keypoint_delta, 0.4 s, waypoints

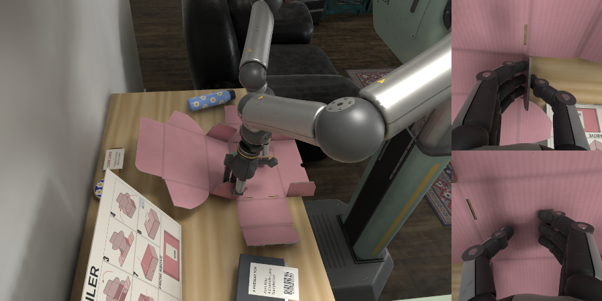R 124 832 794, 0 100 0, 11 0 -99, 37, tips 0 -29 144, 23 25 146, 0 25 146, -23 25 146. L 48 787 615, -19 98 -2, 9 0 -100, 0, tips 0 9 144, 23 -7 146, 0 -7 146, -23 -8 146. Base. Camera 852, 2 72 70, 100 -3 0

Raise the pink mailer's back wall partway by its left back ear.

R501512502500501504501501495t500501501i500501501m500502501r500502501 L556509504448483499448482499t500486493i500506498m500508496r500508497 B500500500
